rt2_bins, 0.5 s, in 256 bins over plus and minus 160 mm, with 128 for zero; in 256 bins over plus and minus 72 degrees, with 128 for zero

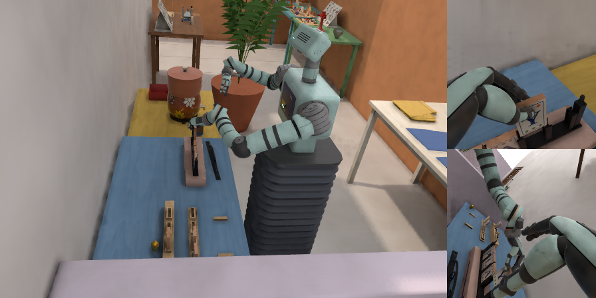R 314 -316 322, 18 50 -85, 28 80 53, 81, tips 13 -10 103, 18 89 104, 3 90 105. L 469 -178 194, 0 -57 -82, -100 0 0, 6, tips 12 -30 105, 18 -49 106, 3 -49 106. Base. Camera 595 1384 1113, -15 -82 -55, -99 12 9

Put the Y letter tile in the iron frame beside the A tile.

0 128 128 128 128 128 128 0 128 128 128 128 128 128 128 128 128 129 128 105 127 125 127 255 128 128 128 128 128 128 128 128 128 128 128 128
